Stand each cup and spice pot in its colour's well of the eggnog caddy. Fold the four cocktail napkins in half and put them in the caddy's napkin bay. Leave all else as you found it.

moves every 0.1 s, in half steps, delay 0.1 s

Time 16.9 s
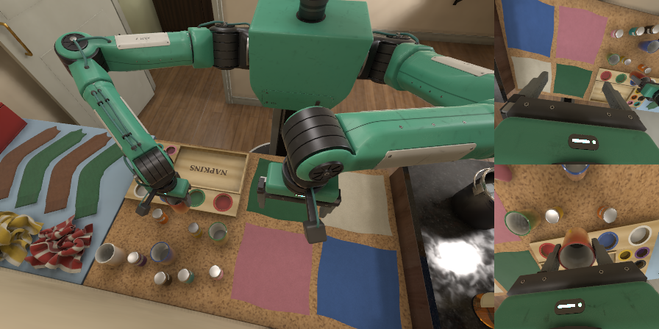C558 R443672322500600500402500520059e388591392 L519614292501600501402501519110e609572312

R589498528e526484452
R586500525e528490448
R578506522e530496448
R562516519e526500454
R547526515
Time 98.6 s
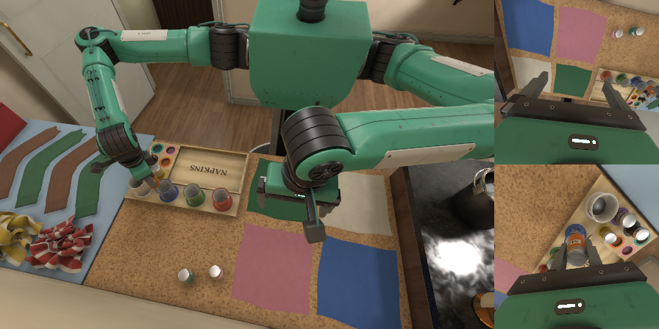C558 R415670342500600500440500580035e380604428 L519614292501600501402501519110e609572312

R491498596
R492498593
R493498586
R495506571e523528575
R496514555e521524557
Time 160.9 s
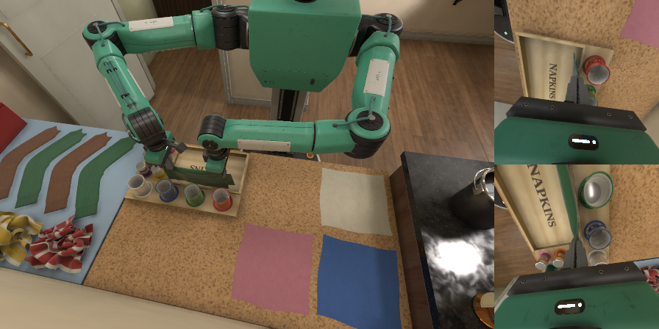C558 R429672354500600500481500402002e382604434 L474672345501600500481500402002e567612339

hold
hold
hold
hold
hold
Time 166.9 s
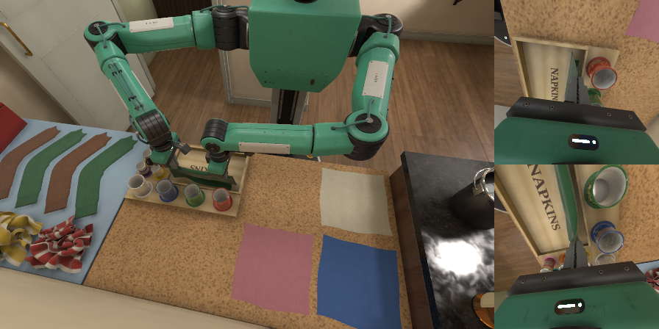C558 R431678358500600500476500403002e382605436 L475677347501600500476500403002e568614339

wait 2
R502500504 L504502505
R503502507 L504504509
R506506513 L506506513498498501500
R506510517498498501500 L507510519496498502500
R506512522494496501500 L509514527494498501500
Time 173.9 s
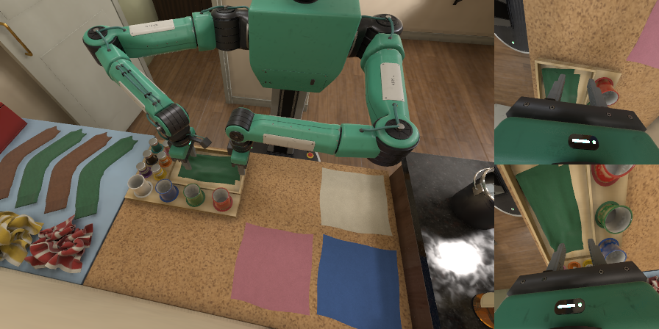C558 R447675358501600501481501402045e385605426 L493674351500600500480500402045e585615335

R546498424e537492415 L545500423
R546498424e542494417 L545500423
R546500426 L545498423
R546498426 L547496422
R546496424 L547498422
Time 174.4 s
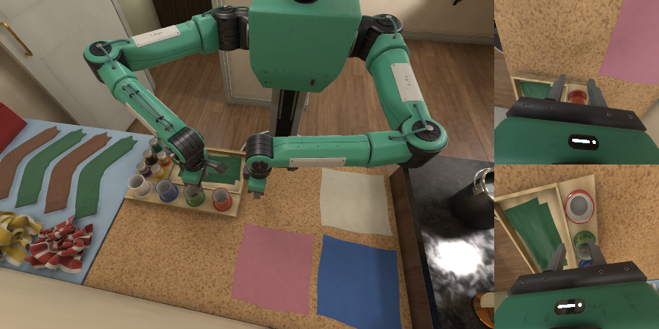C558 R459675337500600501481501402045e395603402 L505674329500600501480501402045e598614333

R546496424 L545498423
R546498424 L545498423
R546498426 L547498422
R546498426e565502437 L547498422
R546498424500500500500e570500439 L547498422
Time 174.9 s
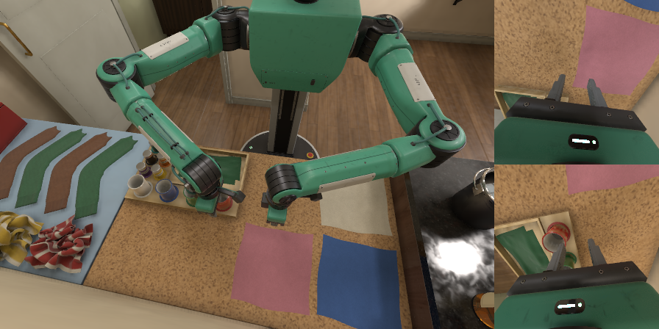C558 R472675315500600501481501402045e410605384 L517674307500600501480501402045e607614333

R546498424 L545498423499500498500
R545500427 L543500424
R543506428 L543504424
R542514431 L542510426
R537530440 L539526434
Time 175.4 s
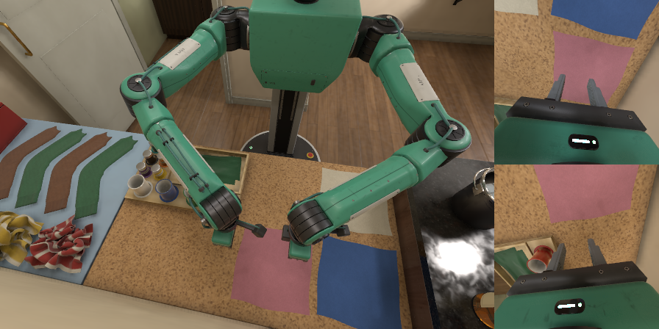C558 R483675296500600502481502402045e430606369 L528674287501600501480501402045e609614333

R529544450 L532542447
R521560465 L522558463
R512568479e548540485 L515566477
R505564493e535536490 L509564491
R500550500e521532497 L502552499
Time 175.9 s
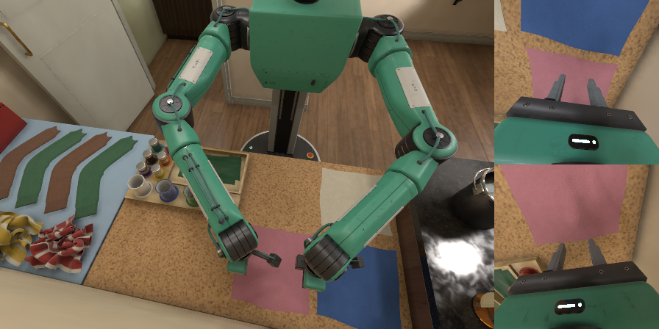C558 R492689281500600501481501402045e447616361 L537688271501600501480501402045e605620333

R500534504e514526497 L499536503
R499520503e513518498 L501520502
R499506503e512510497 L501506502
hold
hold
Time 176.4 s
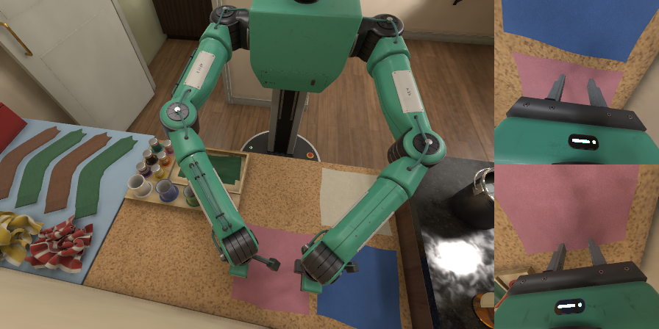C558 R492698280500600501481501402045e450620361 L537697271501600501480501402045e604625334

hold
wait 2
R498498505 L498496505
hold
R497496504
L499496503
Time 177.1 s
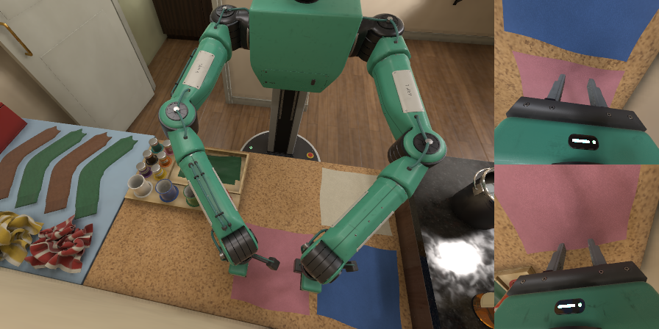C558 R491698281500600501481501402045e449620361 L537697271501600501480501402045e604625334

hold
hold
R501500502 L502500504
R501504502 L502504504
R504510503 L502510504
R504516503 L502516504
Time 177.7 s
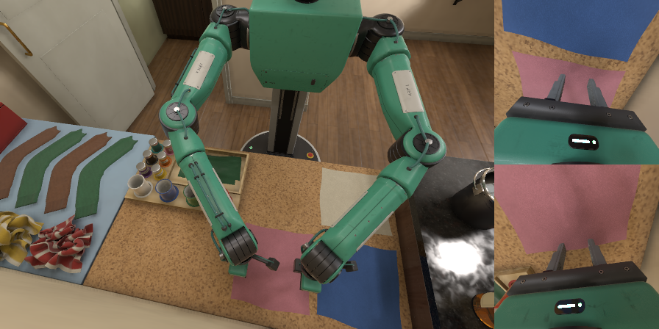C558 R491699281500600501481501402045e449621361 L537698271501600501480501402045e604625334

R504518503 L503520505
R504518503 L501520506
R504512503498502501500 L501514506
R503508501 L502508504
hold
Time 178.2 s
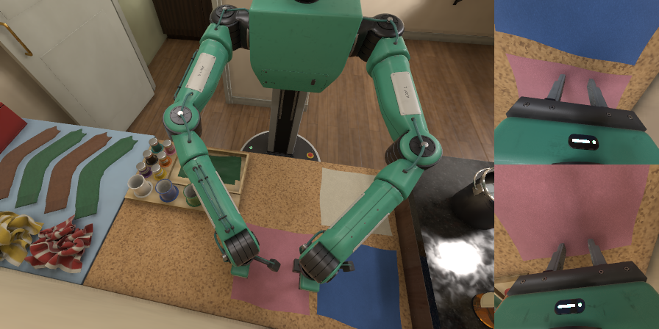C558 R492704281500600500480500402045e451624361 L537703272501600501480501402045e603627335

hold
L499498503
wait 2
R500500504 L501500502
R500502504 L501502502
R499504503 L502504504
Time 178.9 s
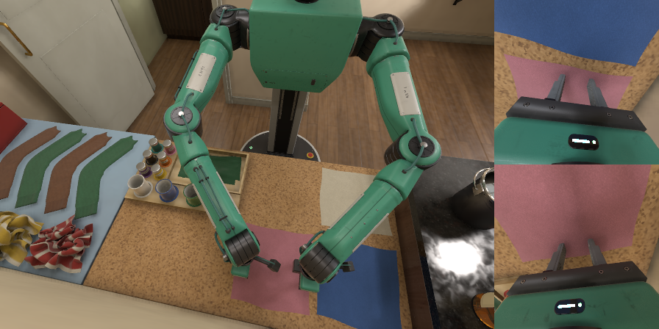C558 R492705281500600500480500402045e451624361 L537704272501600501480501402045e603628335

R499506503 L500504504
R499506503 L499504503
L501506502
hold
hold
hold
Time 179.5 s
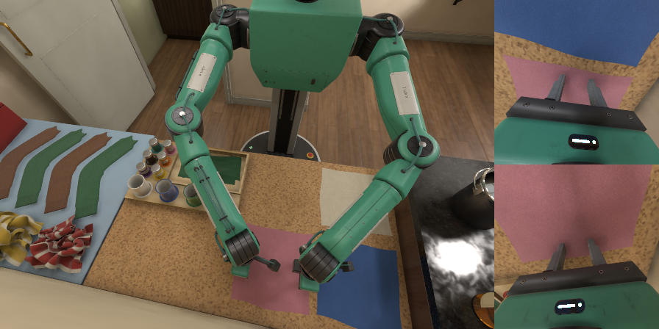C558 R492705281500600500480500402045e452625361 L537704272500600500480500402045e603628335

hold
hold
R499506503500500500494 L501506502500500500494
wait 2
L499504503
R499506503500500500494 L499504503500500500494
hold
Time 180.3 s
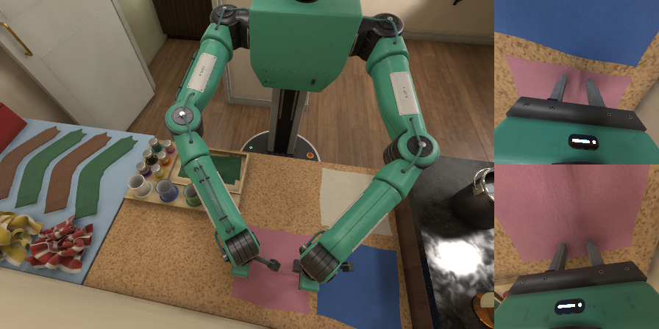C558 R492705281500600500480500402039e452625361 L537704272500600500480500402039e603629335

R499504503500500500497 L502504504500500500497
hold
hold
hold
R499506503500500500496 L501506502500500500496
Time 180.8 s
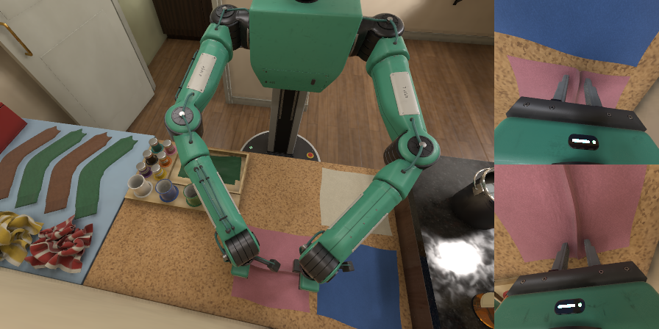C558 R492705281500600500480500402031e451625361 L537704272500600500480500402031e603628335

hold
R501504502500500500497
hold
R499506503500500500496 L502504504500500500493
hold
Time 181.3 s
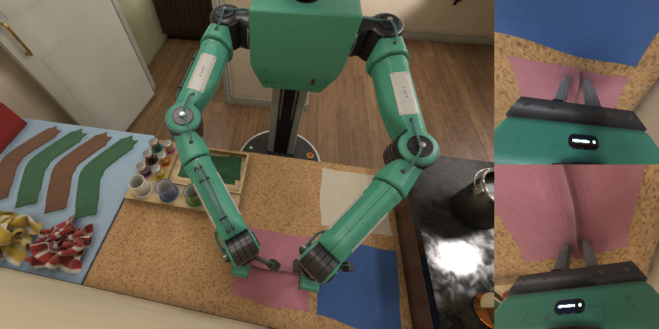C558 R492705281500600500480500402021e452625361 L537704272500600500480500402021e603629335

hold
L501506502
R499504503500500500493 L501506502500500500494
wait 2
R501506502 L502504504
R501506502500500500492 L502504504500500500492
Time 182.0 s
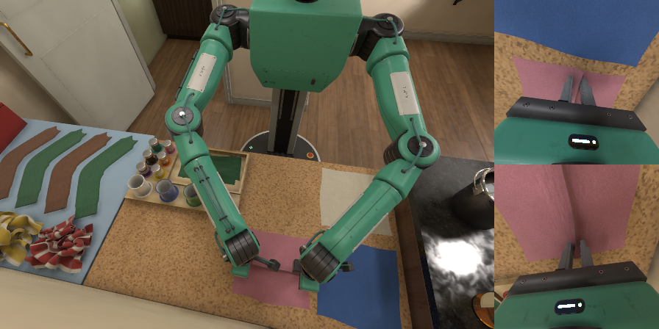C558 R492705281500600500480500402015e452625361 L537704272500600500480500402015e603629335

R501506502500500500492 L501504502500500500493
R500504504 L501506502500500500495
hold
R499506503
hold
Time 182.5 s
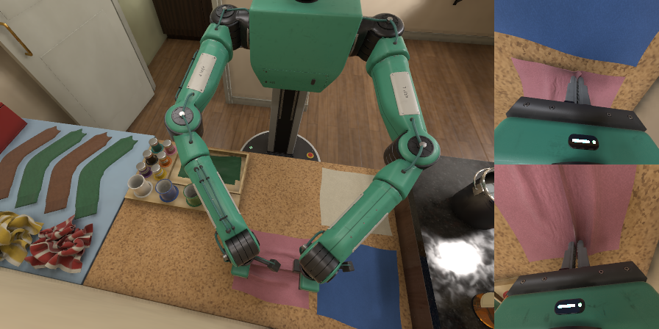C558 R492705281500600500480500402006e451625361 L537704272500600500480500402002e603628335

L502504504
hold
L502506504
R499504503
hold
hold
R500506504
L502504504
hold
L502506504
R499504503
hold
R500506504
L502504504
hold
L502506504
hold
R500504504
hold
R499506503
L502504504
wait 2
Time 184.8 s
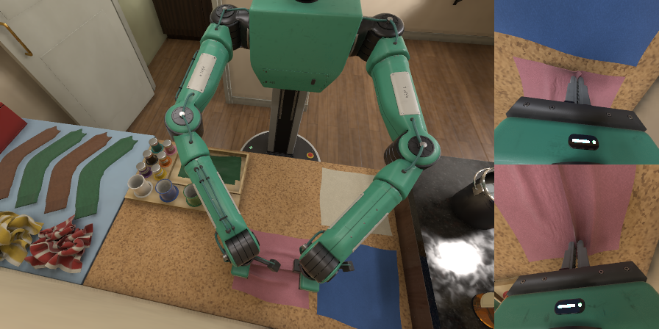C558 R492705281500600500480500402005e451625361 L537704272500600500480500402002e603628335

R500504504 L502506504
hold
hold
R499506503
hold
L502504504
hold
L502506504
R500504504
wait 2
R499506503
hold
L502504504
hold
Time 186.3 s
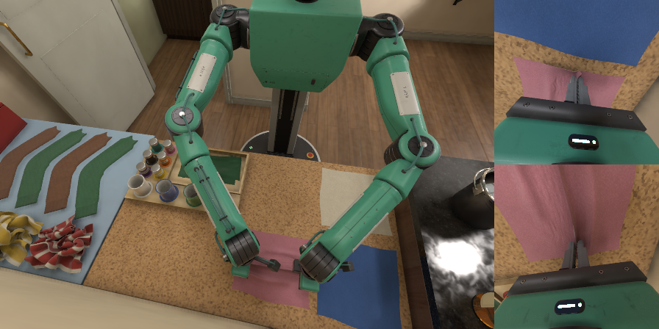C558 R492705281500600500480500402005e451625361 L537704272500600500480500402002e603629335

L502506504
R499504503
hold
hold
R499506503
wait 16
R501498502
hold
R501500502500500500495
hold
R499498503
hold
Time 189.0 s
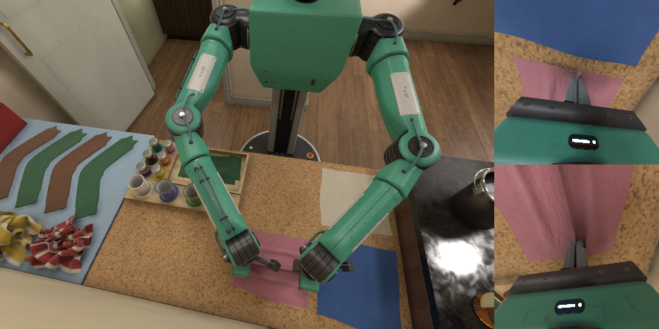C558 R493705281500600500480500402002e452625361 L537704272500600500480500402002e603628335

hold
hold
hold
R501498502500500500512
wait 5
R501498502500500500493
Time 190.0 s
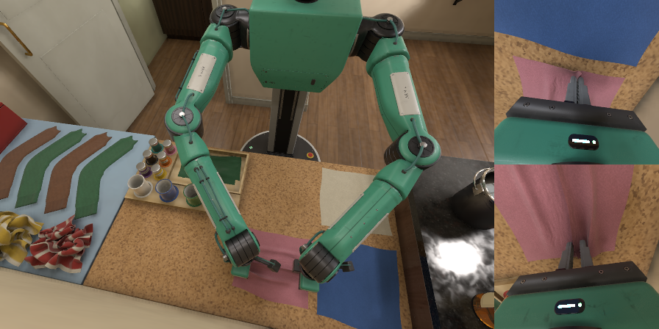C558 R493705281500600500480500402014e452625361 L537704272500600500480500402002e603628335

R499498503500500500493
R499498503500500500494
hold
hold
hold
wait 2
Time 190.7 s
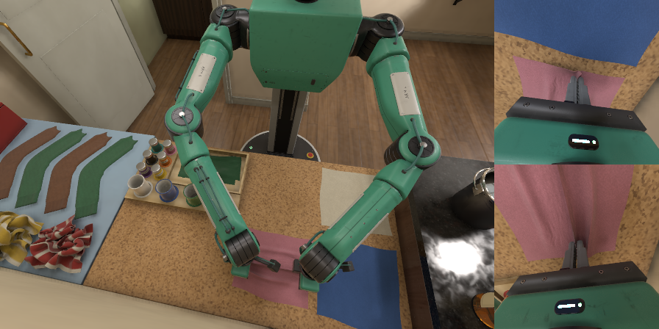C558 R492705281500600500480500402004e452625361 L537704272500600500480500402002e603628335

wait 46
L502500504
R499494503 L502494504
R499482503 L502482504
R500468504 L502466504
R500456504 L501454502
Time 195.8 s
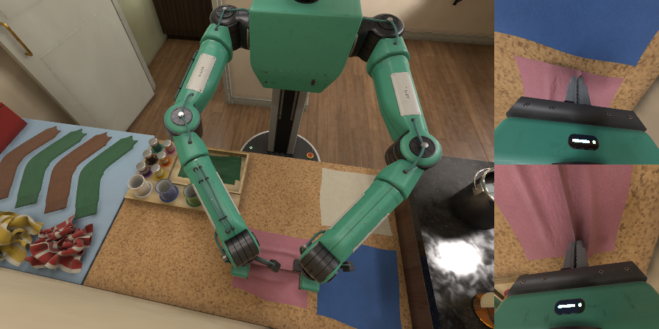C558 R492703281500600501480500402002e451624361 L537703272500600500480500402002e604628335

R499448503 L499448503
R499446503 L499446503
R501444502 L499442503
R502442504e501468497 L501442502
R502444504 L501442502
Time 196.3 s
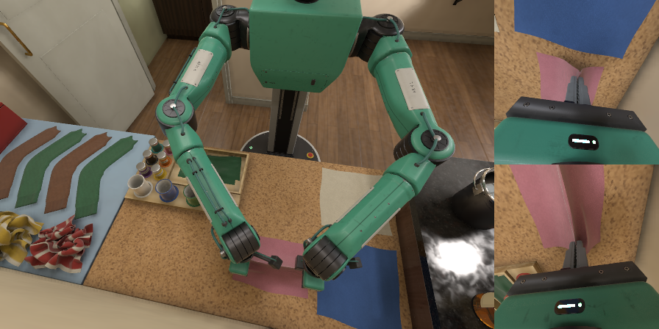C558 R492690281500600500480500402002e448617361 L537689272500600500480500402002e606621334

R499442503 L501442502
R499442503 L501442502
R501444502499500498500 L499446503
R502448504 L499448503
R502454504 L499454503
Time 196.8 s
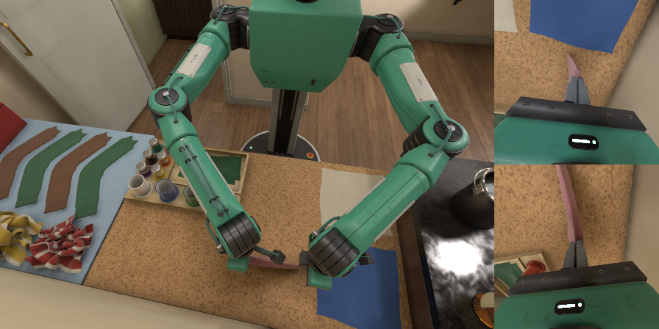C558 R493675281500600500480500402002e446609362 L537674272500600500480500402002e608613333

R502464504 L499462503
R501476502 L501476502
R499484503 L501486502
L501492502
hold
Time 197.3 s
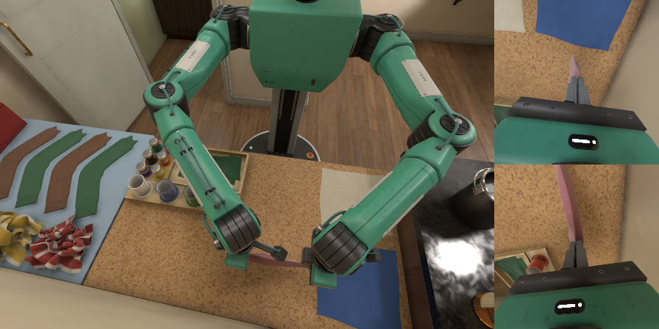C558 R493666281500600500480500402002e445605362 L537666271500600500480500402002e608609333

hold
hold
hold
hold
hold
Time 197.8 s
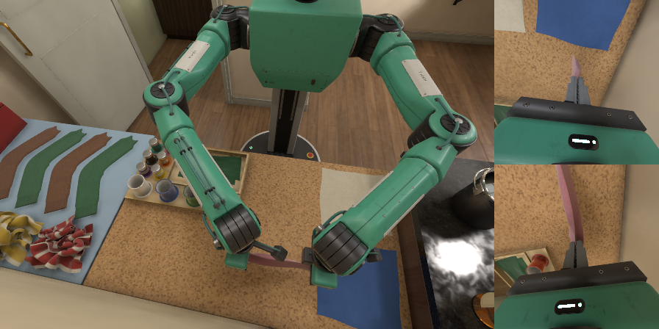C558 R493666281500600500480500402002e445605362 L537665271500600500480500402002e608609333

hold
hold
hold
hold
hold
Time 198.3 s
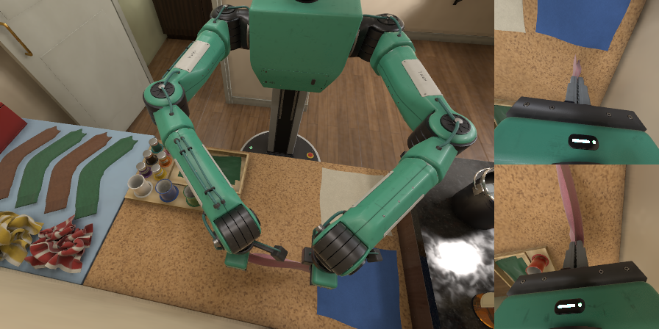C558 R493666281500600500480500402002e445605362 L537665271500600500480500402002e608609333

hold
hold
hold
hold
hold
